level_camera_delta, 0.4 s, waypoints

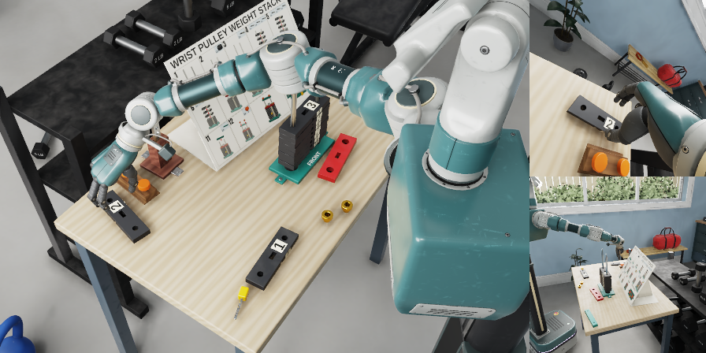R -330 1028 858, -7 100 6, -75 -2 -66, 56, tips 15 11 124, 24 82 126, 7 82 126, -10 40 66, -22 39 59. Base. Camera 1108, 0 75 67, 100 0 0

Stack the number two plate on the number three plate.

R500565501500500500501t500500500i500501500m500501500r500500500l500500500 B500500500
